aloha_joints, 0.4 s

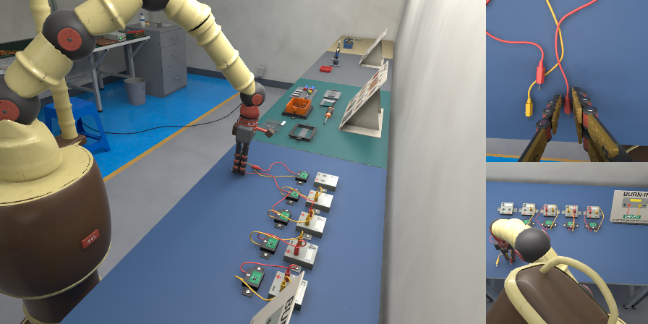R joints -45 47 4 91 5 43 -146, 465 465 22, -10 -1 -99, 13 -99 0, 20. Torso joints 204. Base. Camera 846 -488 639, -31 81 -50, 92 39 5
[-0.790, 0.816, 0.068, 1.580, 0.093, 0.758, -2.550, 0.15, 0.204, 0.000, 0.000, 0.000]

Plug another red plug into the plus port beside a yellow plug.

[-0.789, 0.820, 0.069, 1.578, 0.096, 0.755, -2.554, 0.00, 0.203, 0.000, 0.000, 0.000]
